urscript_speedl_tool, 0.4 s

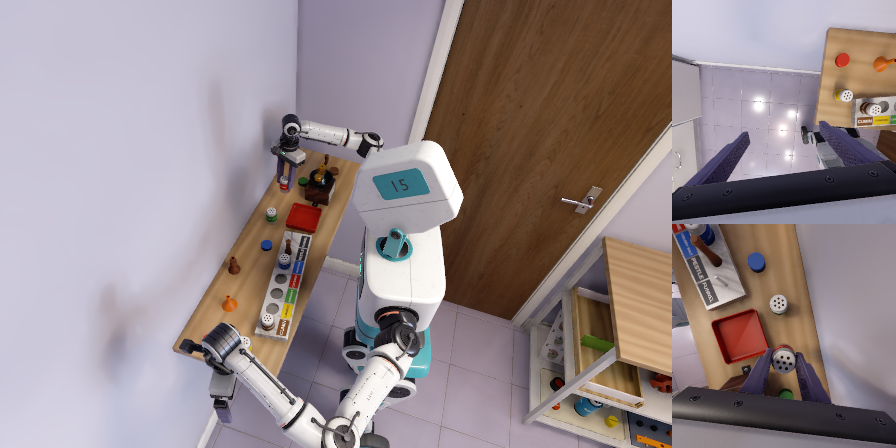R -91 1212 1238, -7 99 -9, -78 0 62, 41. L -155 1100 395, 0 100 0, 7 0 100, 128. Base. Camera 1335, 7 76 65, 100 -9 0

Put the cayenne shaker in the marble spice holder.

speedl(in_tool([0.219, -0.105, -0.002, 0.00, 0.00, 0.00]), a=5) # right
rq_move(188) # right
speedl(in_tool([0.000, 0.000, 0.000, 0.00, 0.00, 0.00]), a=5) # left
rq_move(0) # left
set_base([0.000, 0.000, 0.000])
